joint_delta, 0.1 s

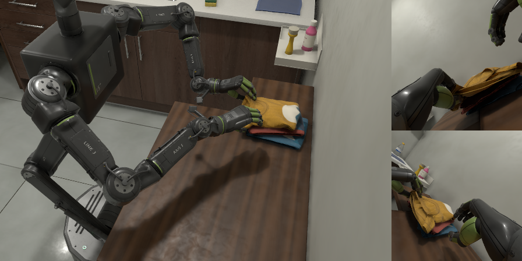R joints 56 24 -72 94 9 -27 51, 575 80 107, 48 45 -76, 55 53 65, 36, tips 15 21 124, 21 72 125, 4 72 126, -13 73 121, -28 75 109. L joints 70 57 -119 103 -57 -71 138, 561 275 66, 88 -4 -47, -47 3 -88, 2, tips 15 -36 125, 20 -53 126, 4 -51 127, -12 -47 122, -28 -49 110. Torso joints 438. Base. Camera 627 -826 933, -19 69 -70, 96 26 1

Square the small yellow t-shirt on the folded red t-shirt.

R495507503493498533498500t500500500i500500500m500500500r500500500l500500500 L500500500500500500501498t502480493i500514494m500506497r500500500l500500500 B500500500
